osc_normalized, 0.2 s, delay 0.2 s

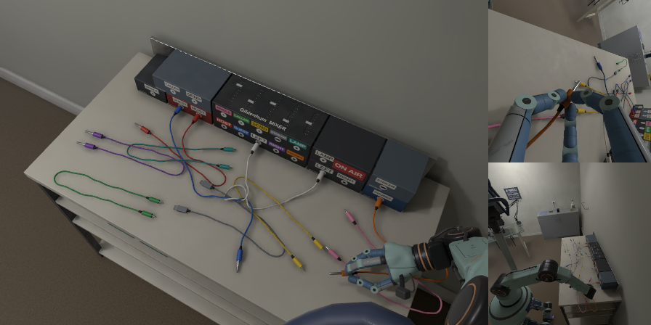R 446 133 72, -43 70 -57, 59 70 41, 10, tips 0 -14 146, 8 5 144, -13 9 146. Base. Camera 64 225 1046, 46 24 -86, 49 -87 2

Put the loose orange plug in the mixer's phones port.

[0.099, 0.203, 0.000, -0.002, 0.002, -0.232, 1.00, 0.000, 0.011, -0.002, -0.010, -0.010, -0.003, 0.000, 0.000, 0.000, 0.000, 0.000, 0.000]
